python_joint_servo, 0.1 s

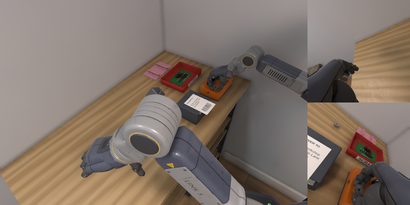R joints -22 -21 54 114 15 -64 4, 333 -411 68, 0 1 -100, 86 -52 -1, 16, tips 15 33 123, 24 63 125, 6 65 125, -10 40 61, -21 40 55. L joints -4 42 -3 99 -2 -104 6, 554 155 276, 0 0 -100, -100 0 0, 96, tips 15 12 123, 21 -106 124, 4 -106 125, -13 -107 122, -28 -104 102. Torso joints 697. Base. Camera 377 324 697, 25 -66 -71, -96 -27 -9
right.servo_j([-0.376, -0.358, 0.945, 1.987, 0.258, -1.125, 0.072])
right.gripper.move(0.016)
right.move_thumb(0.015, 0.033, 0.123)
right.move_index(0.024, 0.063, 0.125)
right.move_middle(0.006, 0.065, 0.125)
right.move_ring(-0.010, 0.040, 0.061)
right.move_little(-0.021, 0.040, 0.055)
left.servo_j([-0.067, 0.729, -0.060, 1.724, -0.037, -1.811, 0.104])
left.gripper.move(0.096)
left.move_thumb(0.015, 0.012, 0.123)
left.move_index(0.021, -0.106, 0.124)
left.move_middle(0.004, -0.106, 0.125)
left.move_ring(-0.013, -0.107, 0.122)
left.move_little(-0.028, -0.104, 0.102)
torso.move(0.697)
base.move(0.000, 0.000, 0.000)

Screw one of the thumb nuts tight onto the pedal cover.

right.servo_j([-0.272, -0.254, 0.713, 1.996, -0.193, -1.277, 0.625])
right.gripper.move(0.001)
right.move_thumb(0.017, 0.048, 0.118)
right.move_index(0.023, 0.055, 0.123)
right.move_middle(0.006, 0.055, 0.122)
right.move_ring(-0.010, 0.041, 0.058)
right.move_little(-0.021, 0.040, 0.053)
left.servo_j([-0.067, 0.728, -0.059, 1.726, -0.037, -1.812, 0.104])
